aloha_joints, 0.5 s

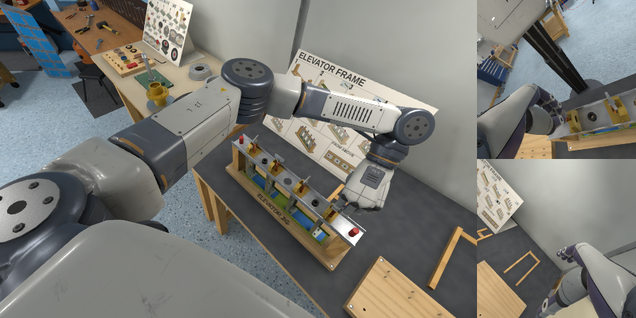R joints 115 90 -65 108 -86 102 -161, 391 -470 557, 0 0 -100, 100 0 0, 96, tips 15 -12 123, 21 106 124, 4 106 125, -13 107 122, -28 104 102. L joints 85 4 -97 71 121 -97 -114, 444 -42 226, 0 0 -100, 100 -1 0, 0, tips 20 -41 125, 24 -58 126, 5 -47 123, -10 -43 56, -22 -42 51. Torso joints 861. Base. Camera 112 41 705, 51 34 -79, 56 -83 0
[1.480, 0.067, -1.684, 1.235, 2.117, -1.689, -1.981, 0.00, 0.020, -0.041, 0.125, 0.024, -0.058, 0.126, 0.005, -0.047, 0.123, -0.010, -0.043, 0.056, -0.022, -0.042, 0.051, 2.002, 1.566, -1.143, 1.882, -1.506, 1.774, -2.818, 1.00, 0.015, -0.012, 0.123, 0.021, 0.106, 0.124, 0.004, 0.106, 0.125, -0.013, 0.107, 0.122, -0.028, 0.104, 0.102, 0.861, 0.000, 0.000, 0.000]

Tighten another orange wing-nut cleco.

[1.474, 0.065, -1.674, 1.232, 2.106, -1.699, -1.982, 0.00, 0.012, -0.083, 0.098, 0.018, -0.031, 0.112, 0.005, -0.039, 0.118, -0.011, -0.043, 0.056, -0.021, -0.041, 0.051, 2.001, 1.567, -1.143, 1.881, -1.506, 1.774, -2.819, 1.00, 0.015, -0.012, 0.123, 0.021, 0.106, 0.124, 0.004, 0.106, 0.125, -0.013, 0.107, 0.122, -0.028, 0.104, 0.102, 0.860, 0.000, 0.000, 0.000]
